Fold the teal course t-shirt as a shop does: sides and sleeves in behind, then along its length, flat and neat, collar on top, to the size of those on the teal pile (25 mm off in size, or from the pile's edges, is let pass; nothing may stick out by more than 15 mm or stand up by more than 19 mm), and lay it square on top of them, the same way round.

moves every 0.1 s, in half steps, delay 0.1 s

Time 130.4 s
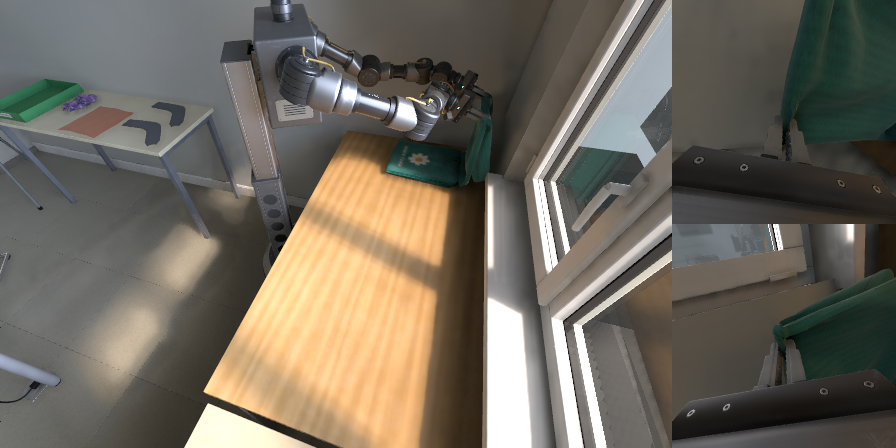C549 R641659518588534467468594512008e561626467 L657659561588535467468594512006e533640595

R469514512501500501500 L466516512501500501500
R463512515 L465514513
R465514513501500501500 L466514512501500501500
R466518512500500503500 L469516512500500503500
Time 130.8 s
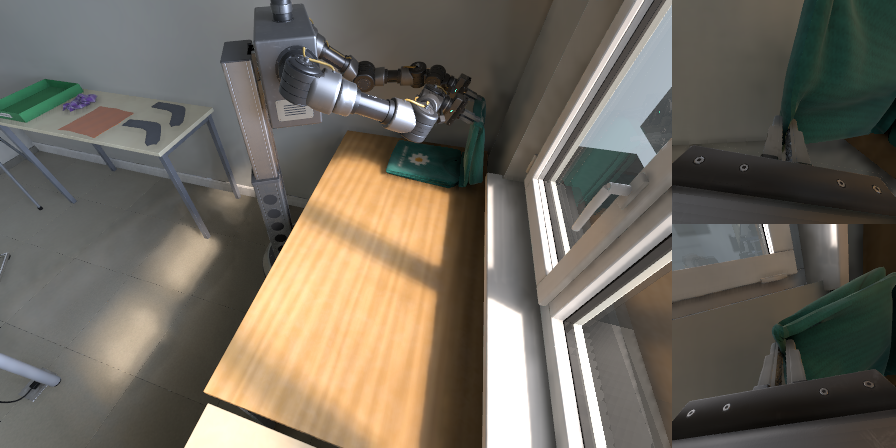C549 R635663521588535468467594513008e560628467 L651663563588535467467594513006e528648599

R472520509 L472518509
R473520510 L473520510
R473520510501500501500 L473520510501500501500
R473520510 L473520510
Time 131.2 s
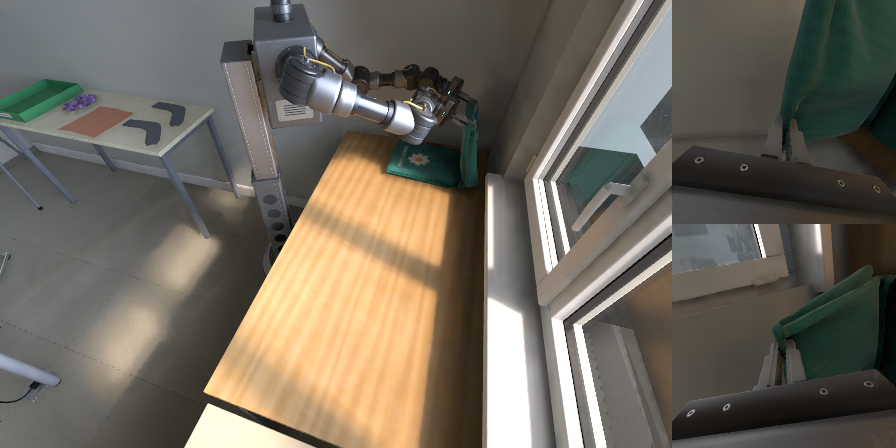C549 R629667523587536468466593513008e559631468 L645667566587537468466593513006e523654602

R473520510501500501500 L473522510501502501500
R475522509500500503500 L473524510
R473522510 L475522509501500501500
R475522509501502501500 L475522509500500503500e476522502
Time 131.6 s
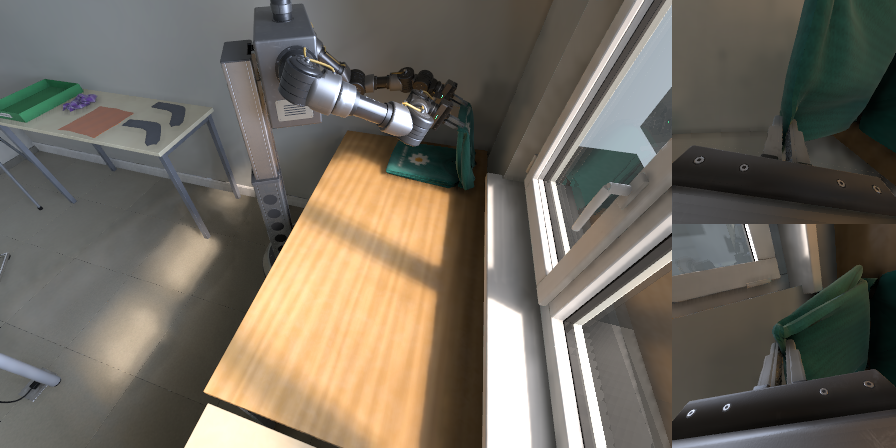C549 R624671525587538468464593513008e558633469 L640671568587538467465593514006e518658604

R475522509501500501500 L475520509
R473522507500500503500 L475522509501500501500
R475522509500500503500 L475522509503500503500
R475522509503500503500 L475522509
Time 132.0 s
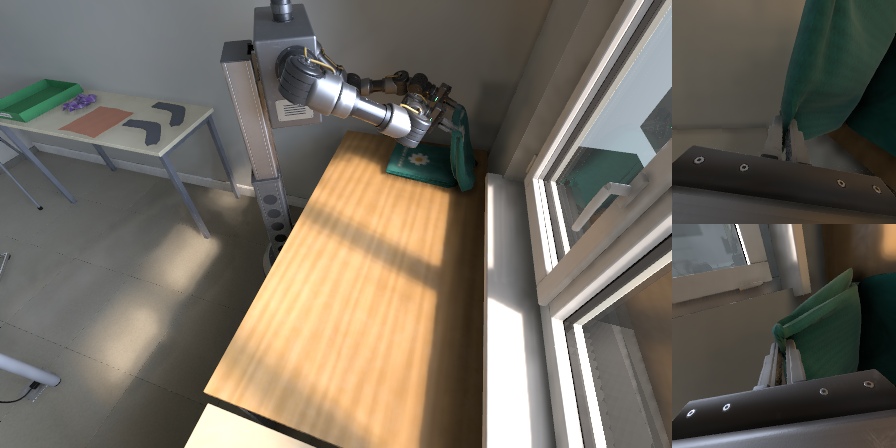C549 R619676527586539468463592513008e557635470 L635675570586539468463592514006e513663605

R476522510503500503500 L475522509500500503500
R475522509 L476522507
R475520509500500503500 L476520510501500501500
R475520509 L476522510503500503500
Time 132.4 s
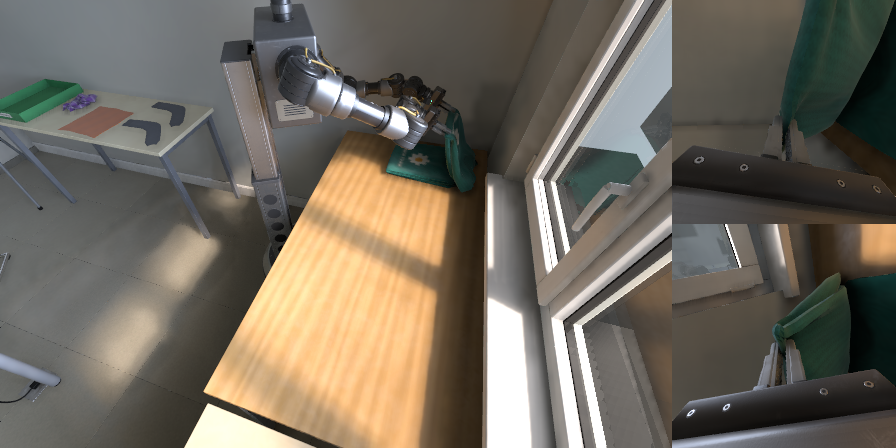C549 R614680529586541469461591515008e555638471 L630680571585541468461591514006e509666607

R478520509500500503500 L476520507
R479520507501500504500 L477520506500500503500
R480518506 L480516506500500503500
R483514506 L485514507
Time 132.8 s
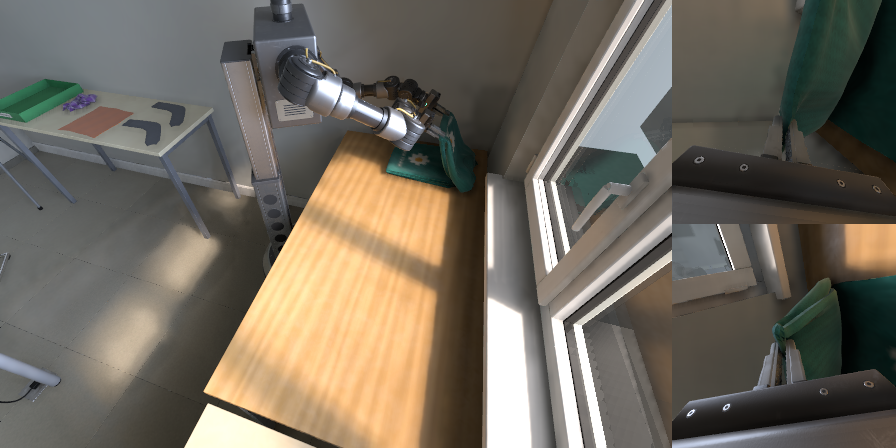C549 R609684531585543469459590515008e554641473 L625684573585543468460590515006e504669609

R490508504 L490510504501502501500
R494506503 L494506503
R496502501
L497500500
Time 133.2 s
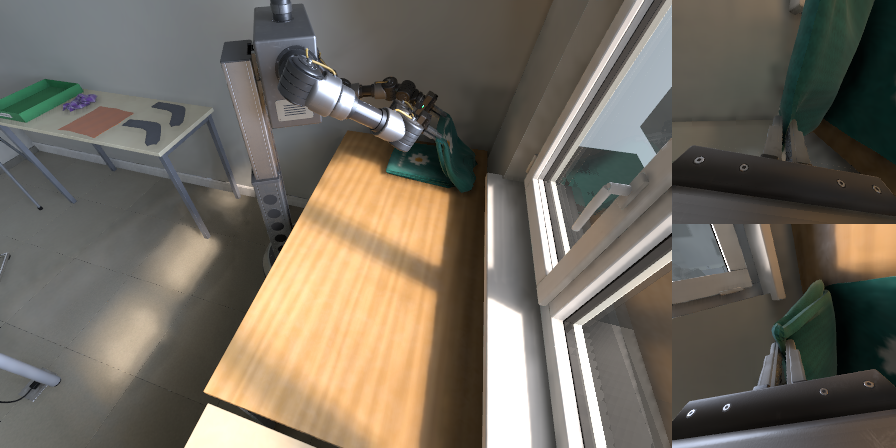C549 R607687531584544469459590515008e553642474 L623687574584544468459590516006e503670610

hold
hold
L500500500
hold
hold
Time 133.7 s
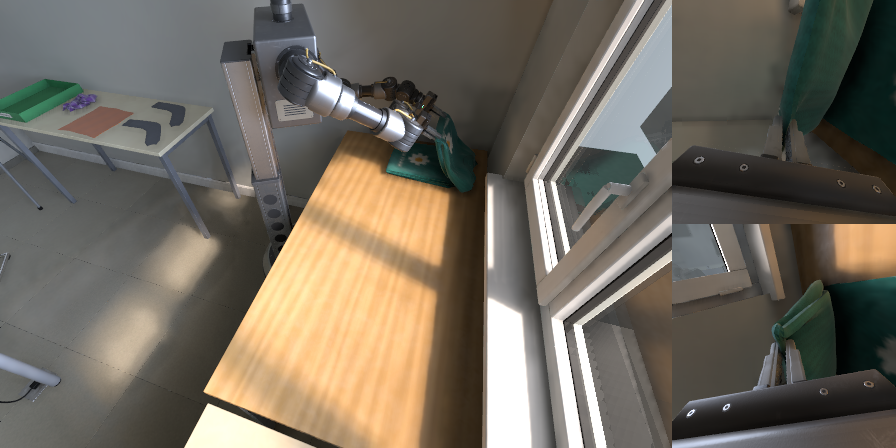C549 R606687532584544469459590515008e553642474 L622687574584544468459590516006e502670610

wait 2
R500500500
hold
R496500501501500501500 L496500501
R492500503 L492500503501500501500
R486502503 L486502506
R480504506500500503500 L480504506500500503500
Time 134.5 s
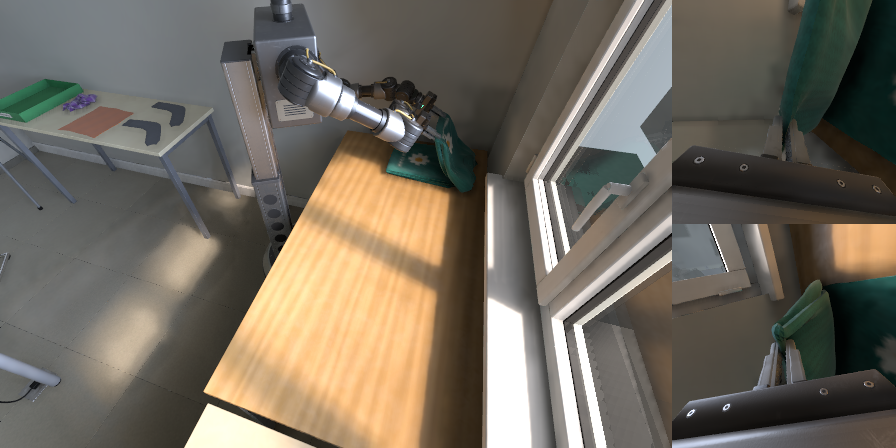C549 R606687532584545469458590516008e552642474 L622687574584545468458590516006e502670611

R473506510 L473508510501500504500
R468508513501500504500 L469506512
R465510513 L468510513501500504500
R466512512501502504500 L466512512501500504500
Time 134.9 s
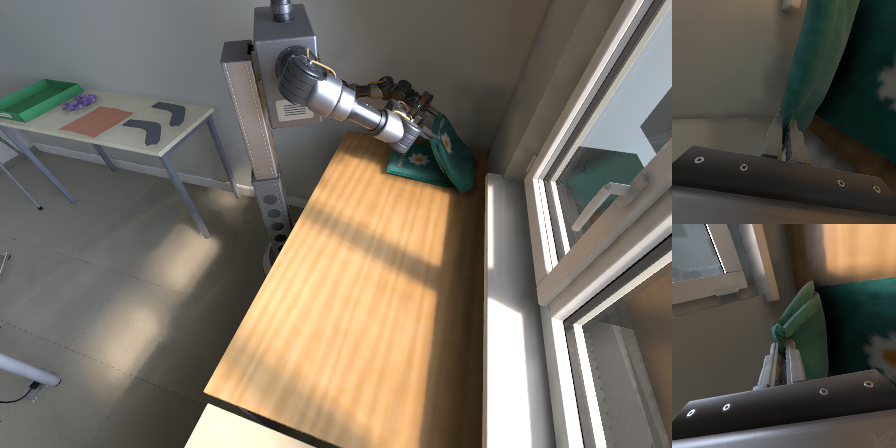C549 R601688534583546470456589516008e551644475 L617688576583546469457589517006e498672613

R466514512 L466512512501500504500
R466514512501500504500 L465516513
R466516512501500504500 L468516513501500504500
R468518513501500504500 L468520510
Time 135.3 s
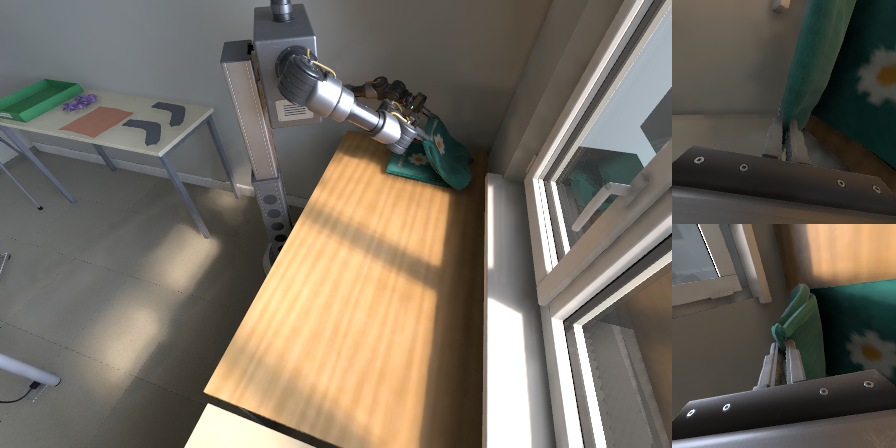C549 R594691536582549470454587517008e549646477 L610691579582549469454587517006e492674616

R469520512 L469520512503500503500e472512503
R470522510501500501500 L470522510503500503500
R475520509503500503500 L475518509
R479516507 L479516507500500503500
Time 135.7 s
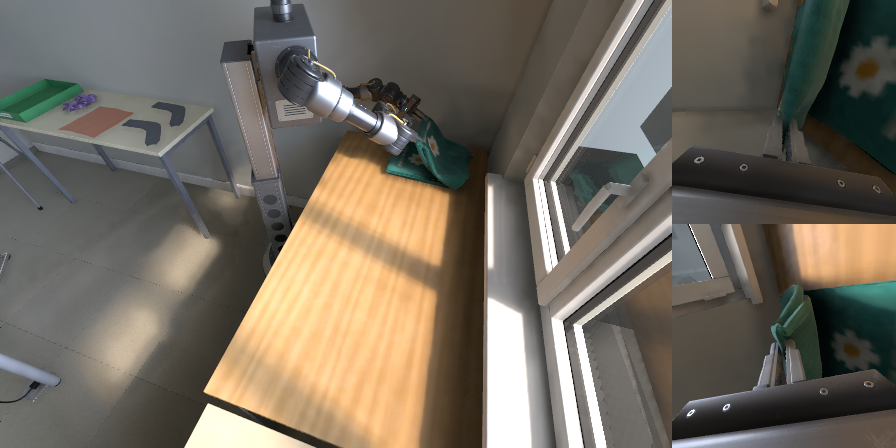C549 R588695539581551470453586518008e547649479 L604695581580551470452586518006e487676617

R485512504500500503500 L485512504
R489510503 L490510502
L496506501
hold
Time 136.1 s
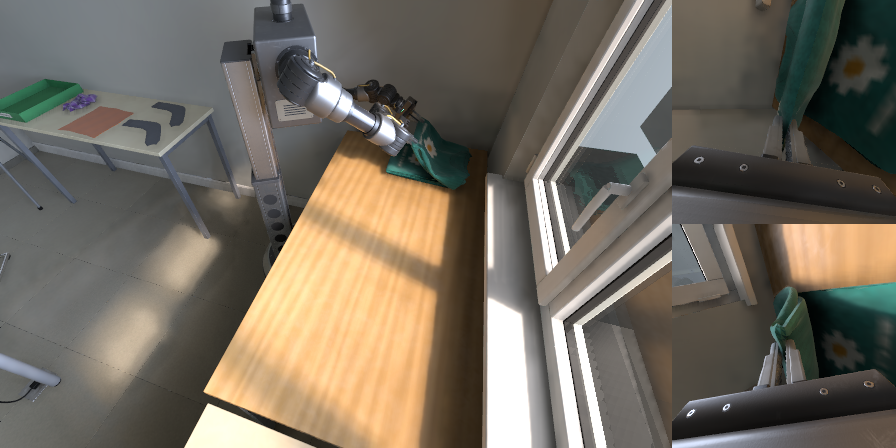C549 R584698540580552470451585518008e545651480 L600698582580552470451585518006e483677618

hold
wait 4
R496502501 L496500501501500501500
R492504503 L492504503
R486508506501500501500 L485510504
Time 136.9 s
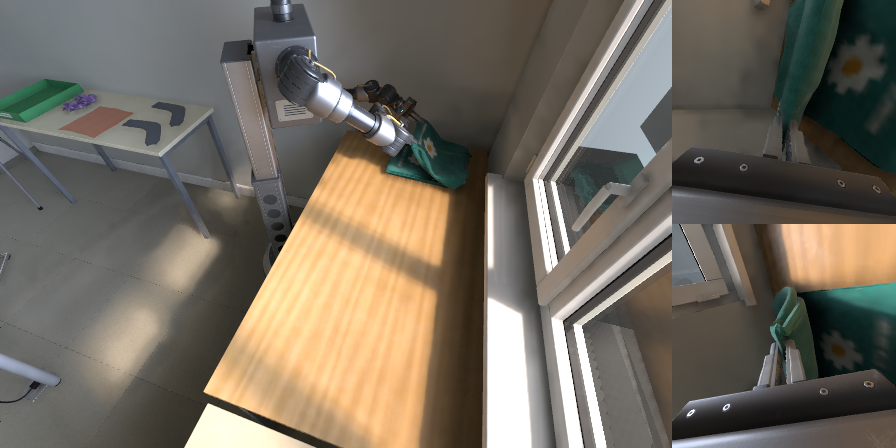C549 R584698540580552470451585518008e545651481 L600698583580553470451585518006e483677618

R482512507 L480512506501500501500
R475518509501500504500 L475518509501500504500
R470524510501500504500 L472524512
R469528512501500504500 L469528512501500504500
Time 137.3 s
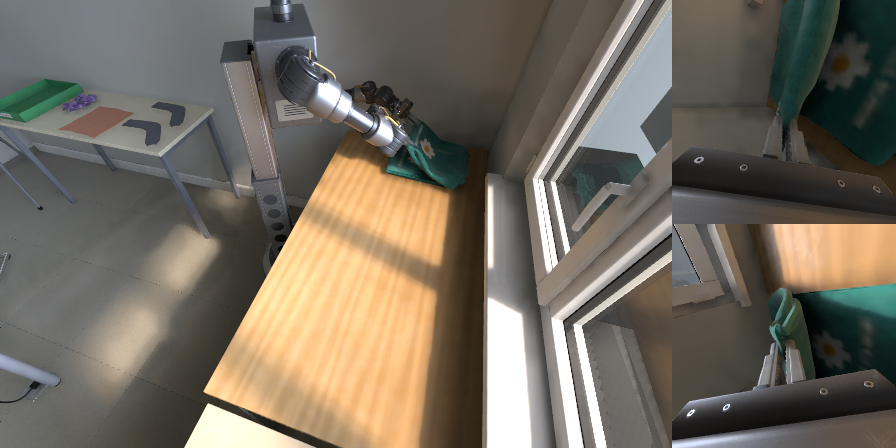C549 R580701541579554471449584519008e543652482 L596702584579554471449584519006e480678619

R466532512501500504500 L466530512501500504500
R468532513501500504500 L468532510501500504500
R469534512501500504500 L469534512501502504500
R470534510501500504500 L470536510501502504500
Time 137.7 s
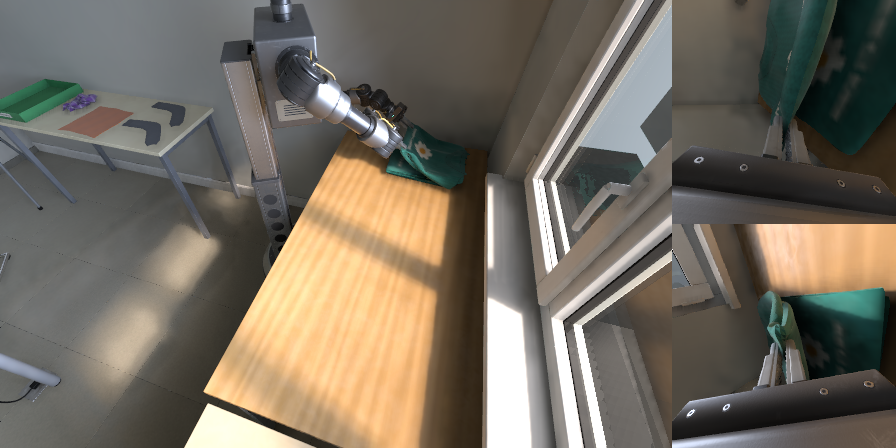C549 R573708544577556472447583520008e539656485 L589708586577556471447583520006e474679621

R472536509501500504500 L472538512501500504500
R470540510501500504500 L472540509503500506500
R475540509501500504500 L475538509
R476540507501500504500 L478540509501500504500
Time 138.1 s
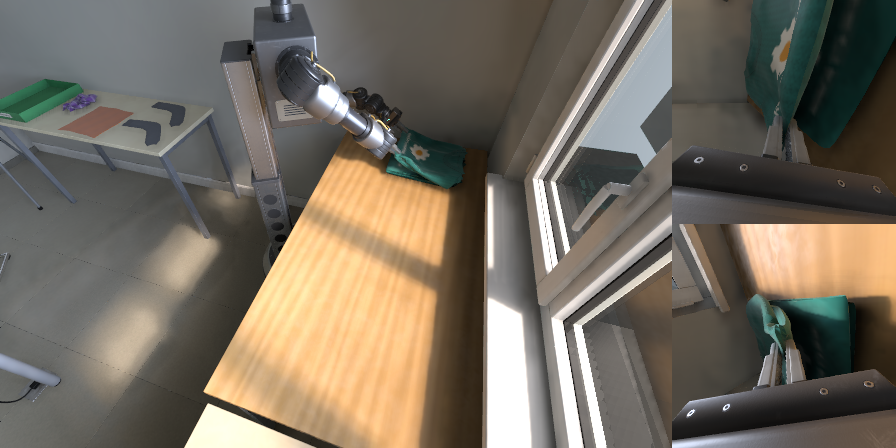C549 R568716546576559472445581521008e535659488 L584715589575559471445581521006e469679622

R480536509503500506500 L480538509501500504500
R485530507 L486530506501500504500
R489524503 L487524504501500504500
R493516502501498501500 L492518503
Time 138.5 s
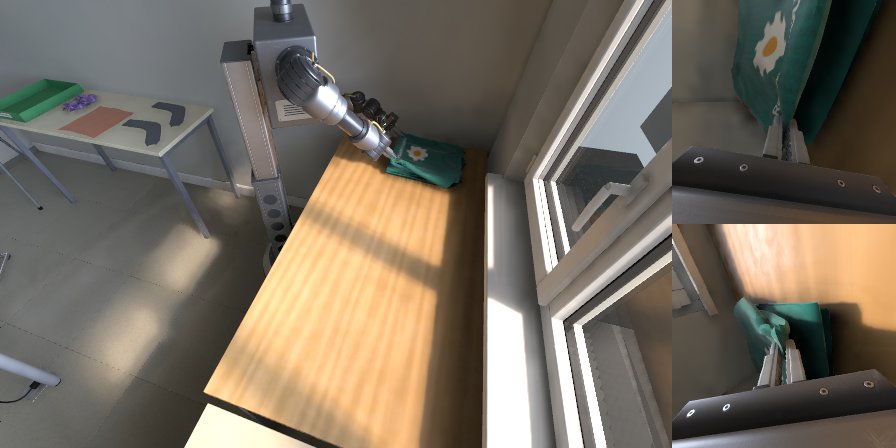C549 R564723547574561472443579521008e531662490 L580723590574561472443579522006e466680623

R494512500 L494512500
R497506500501500501500 L497506500501500501500
hold
L500498500
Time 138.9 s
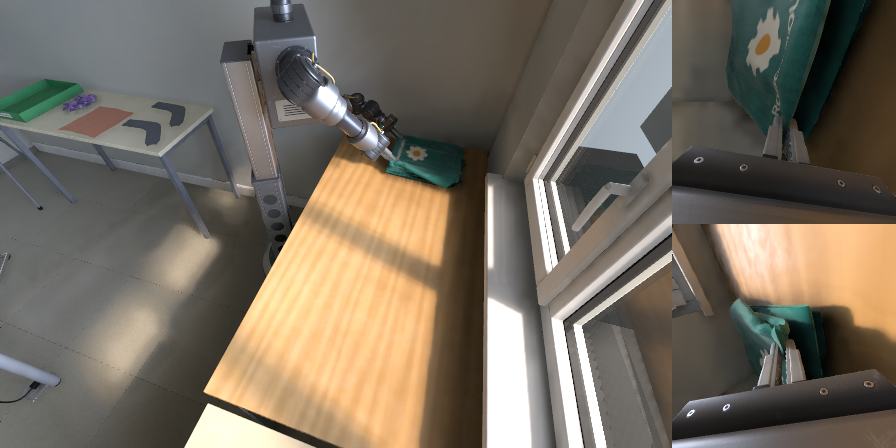C549 R563725547574562473442579522008e529663490 L579725590573562472442578522006e465680623

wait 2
R497502500 L499504499
R497506500 L497506500
R496512501 L497512500
R496514501 L497514503e496504490
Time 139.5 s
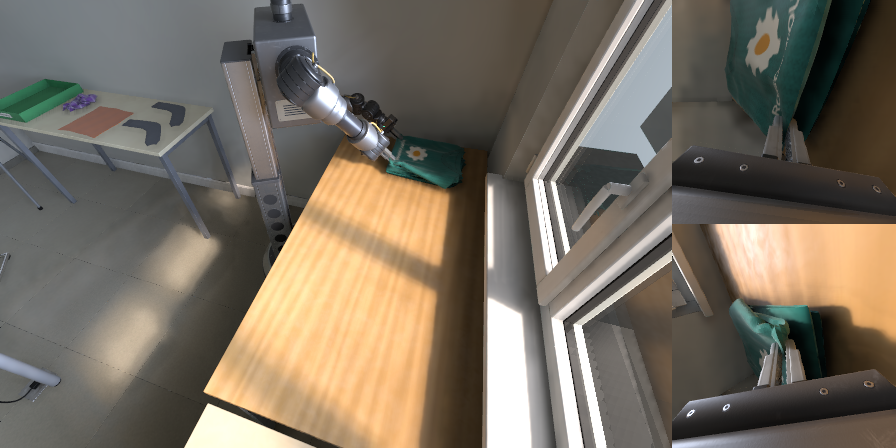C549 R563725548574562473442579522008e529663490 L579725590573562472442578522006e465680623

R496516501 L496516501e496504490
R497516500 L496516501
R497512500 L496514501
R499510501 L497510500
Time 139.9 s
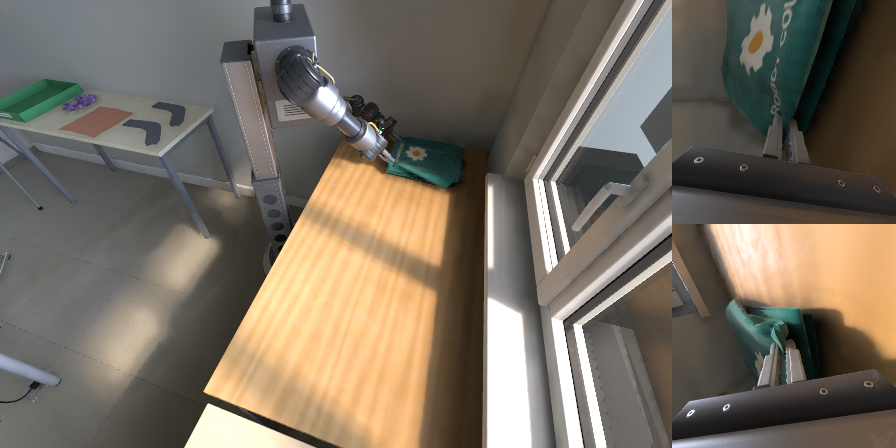C549 R562729548574562473442579522008e527663492 L578728591573562472442578522006e464681621

hold
R500506500500500503500 L500506500
hold
hold
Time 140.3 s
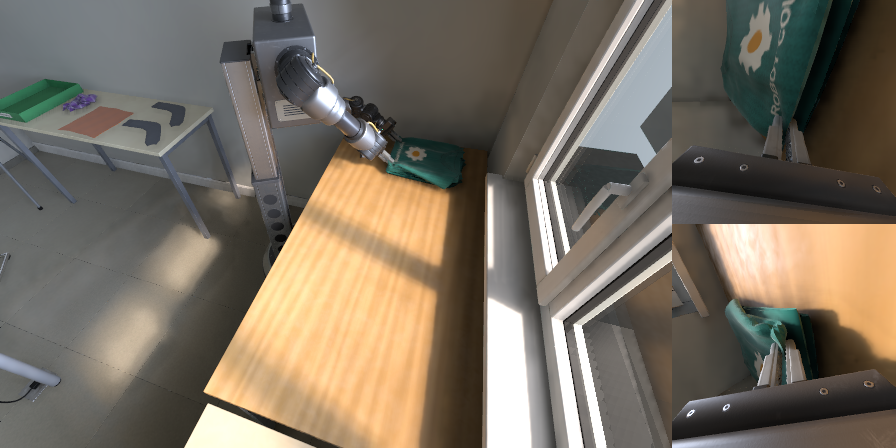C549 R562729548574561473443579522008e527664492 L578729591574562472442579522007e464681621

hold
R501502499501500501505 L500504500500500503506
R504498499501500501520 L503500500500500503521
R506496497 L507496498
R507498496500500503518 L507498498500500503517
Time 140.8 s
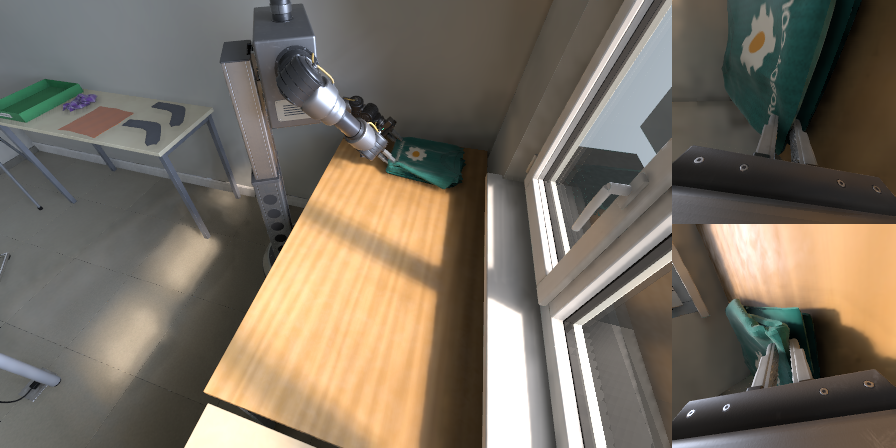C549 R563728548574561473443579522023e528663492 L579728590574561472443579522024e465681621

R508494497 L508494497
R503498497500500503515 L503500500500500503513
R500494500 L500496500501500501500
R492500503501500501504 L492500503501500501504
